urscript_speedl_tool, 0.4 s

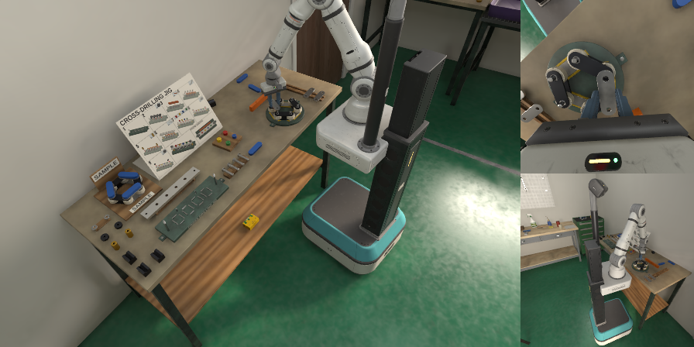R -18 1050 1380, 0 100 0, -92 0 -39, 29. Base. Camera 1136, -6 75 66, 100 8 0

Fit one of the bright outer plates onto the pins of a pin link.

speedl(in_tool([0.000, 0.001, 0.026, 0.00, 0.00, 0.00]), a=5)
rq_move(208)
set_base([0.000, 0.000, 0.000])
